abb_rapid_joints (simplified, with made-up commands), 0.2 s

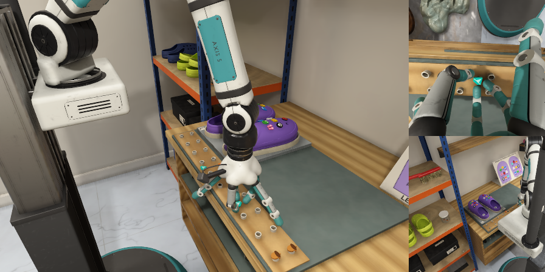R joints 44 45 119 1 16 -84, 369 -297 32, 0 0 -100, 78 62 1, 26, tips 0 -21 147, 110 -36 132, 13 17 147, -12 17 146, -113 -37 129. Torso joints 824. Base. Camera 84 -767 541, 34 80 -49, 91 -41 -5
MoveAbsJ [44.1,45.2,118.8,1.2,15.9,-83.6], v10, fine, tool0;
g_MoveTo 25.9;
Set_thumb [0.0,-21.2,146.8];
Set_index [109.6,-35.6,132.2];
Set_middle [12.5,16.7,146.6];
Set_ring [-12.1,17.0,146.2];
Set_little [-112.6,-36.7,129.0];
Set_torso [823.5];
Set_base [0.0,0.0,0.0];

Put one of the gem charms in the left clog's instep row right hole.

g_MoveTo 16.1;
Set_thumb [0.0,-15.3,146.8];
Set_index [112.6,-36.6,129.2];
Set_middle [10.0,13.3,146.6];
Set_ring [-10.1,13.0,146.2];
Set_little [-112.7,-36.6,128.9];
Set_base [0.0,-0.2,0.0];
